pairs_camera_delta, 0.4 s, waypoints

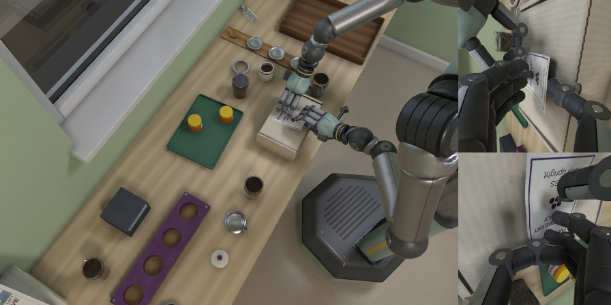R 214 -163 1393, -28 75 60, -41 48 -78, 0, tips 0 22 109, 23 29 146, 0 19 145, -23 23 147. L 267 -119 1341, -62 -34 71, 44 60 67, 22, tips 0 23 143, 23 -19 146, 0 -17 147, -23 -19 147. Base. Camera 1288, 0 -42 -91

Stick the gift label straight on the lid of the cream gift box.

R: position x=+0 y=+2 z=+5 rotation rx=+0.8 ry=+0.4 rz=+0.0 thumb thumb_x=+0 thumb_y=+0 thumb_z=+1 index index_x=+0 index_y=-1 index_z=+0 middle middle_x=+0 middle_y=-3 middle_z=+1 ring ring_x=+0 ring_y=+0 ring_z=+0 | L: position x=+0 y=+0 z=+1 rotation rx=-7.5 ry=+12.0 rz=-5.6 grip=-8 thumb thumb_x=+0 thumb_y=-7 thumb_z=-1 index index_x=+0 index_y=+3 index_z=+0 middle middle_x=+0 middle_y=+1 middle_z=+0 ring ring_x=+0 ring_y=+2 ring_z=+0 | base forward=+0 left=+0 turn_left=+0.0
